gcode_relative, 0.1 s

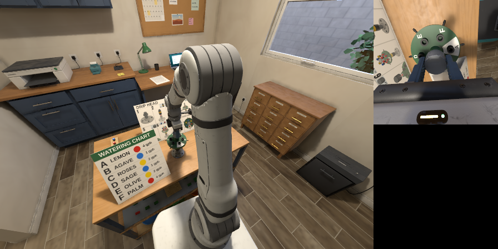R 497 -6 199, 0 0 -100, -100 0 0, 40. Base. Camera 1 120 743, 68 -27 -68, -36 -93 0

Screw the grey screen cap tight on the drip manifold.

G91 G1 X0.0 Y0.0 Z0.0 A0.1 B0.0 C-9.6 S33.8
